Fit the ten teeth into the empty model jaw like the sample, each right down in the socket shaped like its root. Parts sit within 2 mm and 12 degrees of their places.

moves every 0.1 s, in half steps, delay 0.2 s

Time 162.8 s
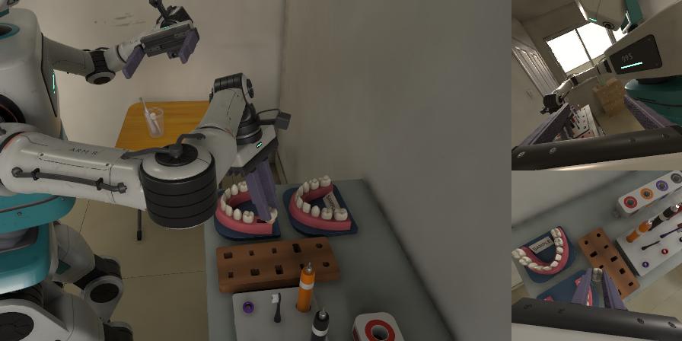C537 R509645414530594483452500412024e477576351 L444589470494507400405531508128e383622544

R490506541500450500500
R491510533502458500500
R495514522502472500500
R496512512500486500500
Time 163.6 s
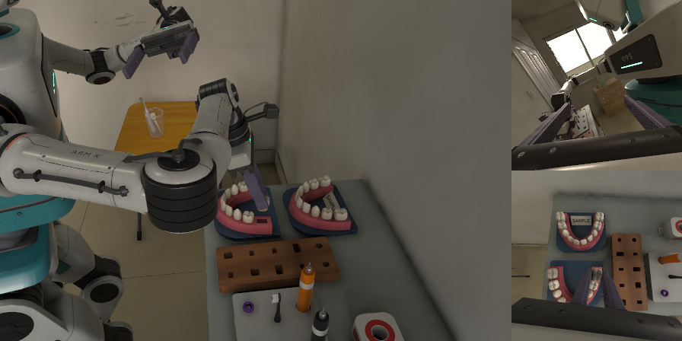C537 R506649426534594500500500400024e477578351 L444589470494507400405531508128e383622544

R500540498e502510502
R500540498
R500530500
R500526500
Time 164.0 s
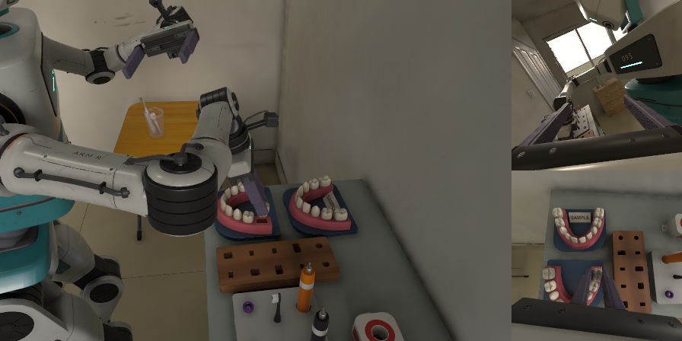C537 R506655425534594500500500400024e477580351 L444589470494507400405531508128e383621544

R500522500
R500518500
R500516500
R500510500
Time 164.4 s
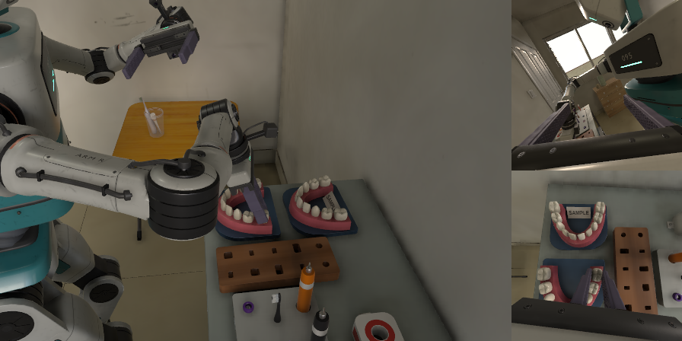C537 R506659425534594500500500400024e478582351 L444589470494507400405531508128e383622544

hold
hold
R500502500500500500522
hold
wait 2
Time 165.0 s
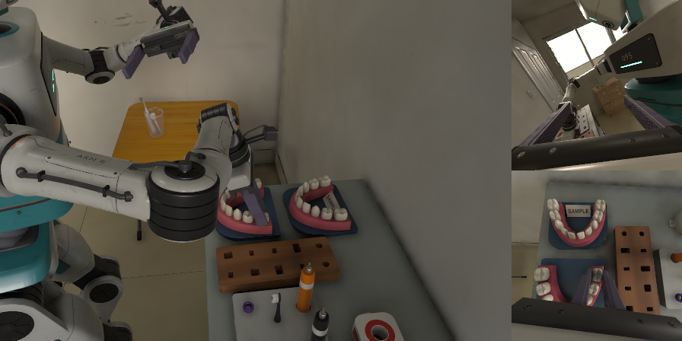C537 R506661425534594500500500400024e478583352 L444589470494507400405531508128e383621544

hold
hold
R500488500
R500468500
R498446500
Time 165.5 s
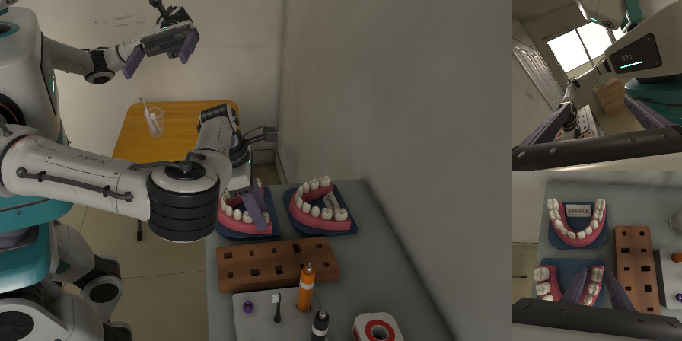C537 R506661425534594500500500400046e478583352 L444589470494507400405531508128e383622544

R494428497
R487418492
R472420484e493462481
R462432481e491462479
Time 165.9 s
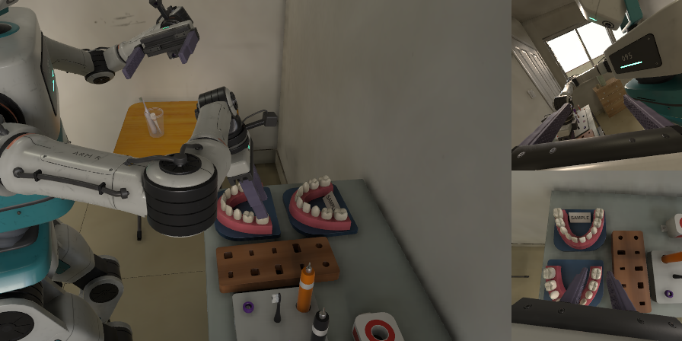C537 R505648425534594500500500400046e477577349 L444589470494507400405531508128e383622544

R461446478
R468462481
R478474487
R487486494
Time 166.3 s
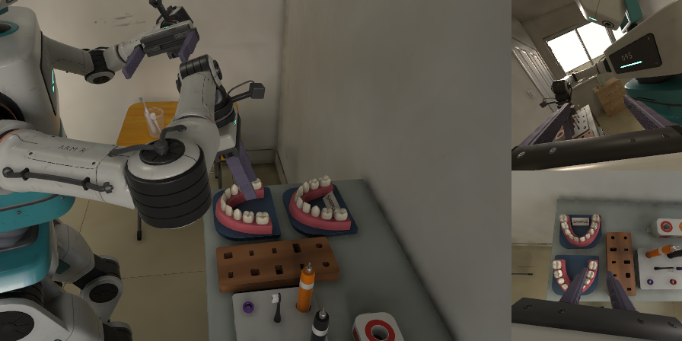C537 R498635421535594501500501400046e475571346 L444589470494507400405531508128e383621544

hold
hold
hold
hold
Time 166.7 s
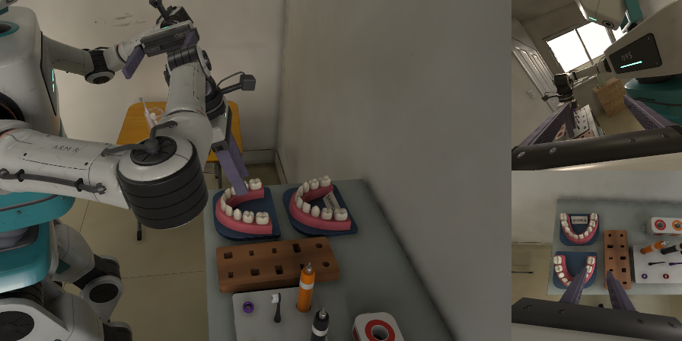C537 R495631419534594500500500400046e474570344 L444589470494507400405531508128e383621544

hold
hold
hold
hold
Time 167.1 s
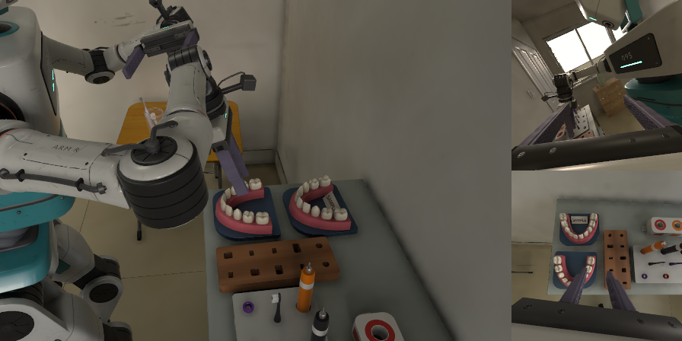C537 R495631419534594500500500400046e475570344 L444589470494507400405531508128e383621544

hold
hold
hold
hold
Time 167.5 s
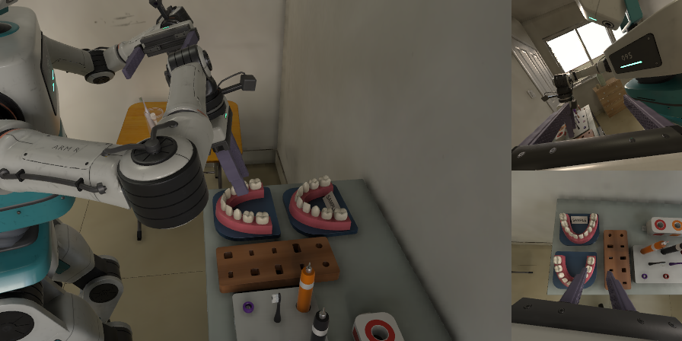C537 R495631419534594500500500400046e475570344 L444589470494507400405531508128e383621544

done
